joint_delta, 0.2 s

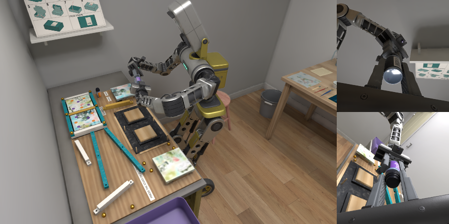R joints 21 36 -11 112 -59 68 -116, 391 -87 251, 0 100 0, 51 0 86, 27. L joints 102 40 -122 114 52 31 13, 391 -46 251, 1 -100 0, 94 1 34, 29. Torso joints 403. Base. Camera 466 1107 944, -17 -75 -63, -97 23 -1

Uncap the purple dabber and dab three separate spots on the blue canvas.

R495489518500489512417473 L525490469502533517569473 B500500500
